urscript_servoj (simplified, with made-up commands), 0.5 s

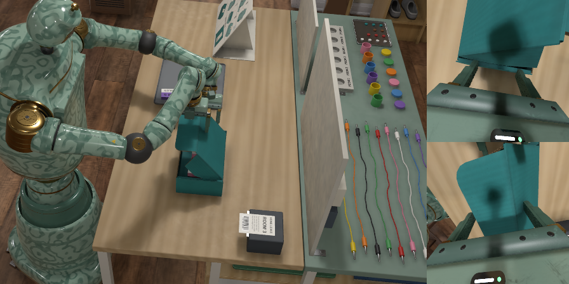R joints 84 -1 -66 72 119 -137 29, 518 36 189, 1 0 -100, 100 -2 1, 103. L joints 67 35 -60 79 115 -92 -31, 563 149 90, 0 -51 -86, -100 2 -2, 80. Torso joints 289. Base. Camera 610 -1272 1476, 0 70 -72, 100 7 6
right: servoj([1.4715, -0.0223, -1.1452, 1.2590, 2.0707, -2.3990, 0.5139])
right: rq_move(16)
left: servoj([1.1777, 0.6162, -1.0426, 1.3761, 2.0155, -1.5980, -0.5384])
left: rq_move(70)
set_torso([0.289])
set_base([0.000, 0.000, 0.0000])

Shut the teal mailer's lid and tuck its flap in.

right: servoj([1.4722, -0.0072, -1.1691, 1.2736, 2.1538, -2.4106, 0.5253])
left: servoj([1.1747, 0.6071, -1.0504, 1.3615, 2.0096, -1.5997, -0.5375])
left: rq_move(69)
set_base([0.000, 0.000, -0.0004])
